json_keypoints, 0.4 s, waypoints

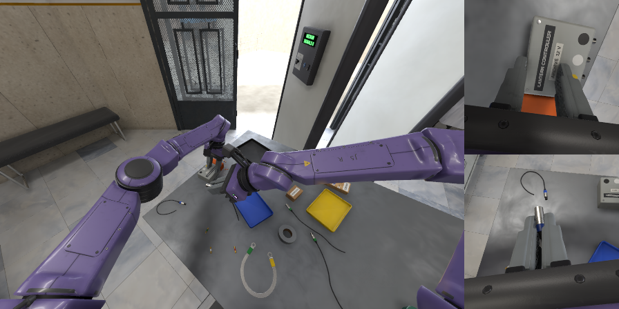R 392 54 200, 24 72 -65, 95 -32 0, 9. L 606 88 48, -18 17 -97, 52 85 6, 35. Base. Head 0 44. Camera 124 -1 593, 72 0 -69, 0 -100 0
{"right": {"points": [362.6, -32.4, 278.1, 378.1, 58.2, 199.7, 405.5, 49.0, 199.8]}, "left": {"points": [627.1, 67.0, 164.1, 620.3, 111.3, 49.4, 591.6, 63.9, 46.2]}, "base": [0.0, 0.0, 0.000], "head": [0.001, 0.768]}

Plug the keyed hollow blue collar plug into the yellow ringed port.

{"right": {"points": [368.5, -31.3, 276.5, 387.6, 57.9, 197.9, 407.0, 51.4, 197.9]}, "left": {"points": [632.9, 69.4, 159.5, 629.2, 118.9, 45.1, 594.3, 61.3, 41.3]}, "base": [-0.1, 0.0, 0.000]}
